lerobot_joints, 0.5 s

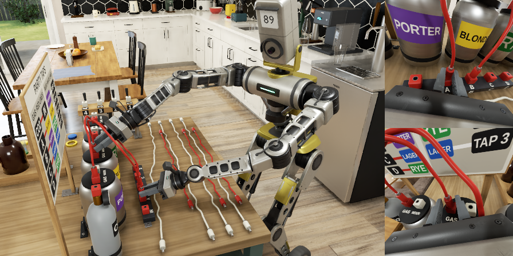R joints 94 16 -103 44 -133 34 62, 792 -181 1003, 91 -5 -40, -5 -100 0, 30. L joints 66 5 -87 46 -147 7 40, 688 -68 821, 73 -58 -35, -62 -78 0, 16. Torso joints 340. Base. Camera 1104 762 1535, -55 -70 -45, -78 62 -2
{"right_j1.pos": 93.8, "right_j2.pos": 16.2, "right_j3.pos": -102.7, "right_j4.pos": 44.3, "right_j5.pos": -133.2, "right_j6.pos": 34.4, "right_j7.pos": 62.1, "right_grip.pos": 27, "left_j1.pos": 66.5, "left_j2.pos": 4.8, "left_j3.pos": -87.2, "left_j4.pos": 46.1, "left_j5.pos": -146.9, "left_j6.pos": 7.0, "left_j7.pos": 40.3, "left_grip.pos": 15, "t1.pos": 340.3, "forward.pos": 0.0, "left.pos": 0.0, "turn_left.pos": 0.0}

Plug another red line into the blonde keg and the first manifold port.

{"right_j1.pos": 94.0, "right_j2.pos": 16.2, "right_j3.pos": -102.7, "right_j4.pos": 44.5, "right_j5.pos": -133.1, "right_j6.pos": 34.5, "right_j7.pos": 62.0, "right_grip.pos": 27, "left_j1.pos": 65.5, "left_j2.pos": 5.5, "left_j3.pos": -84.7, "left_j4.pos": 47.6, "left_j5.pos": -148.6, "left_j6.pos": 7.9, "left_j7.pos": 39.3, "left_grip.pos": 28, "t1.pos": 339.8, "forward.pos": 0.0, "left.pos": 0.0, "turn_left.pos": 0.0}
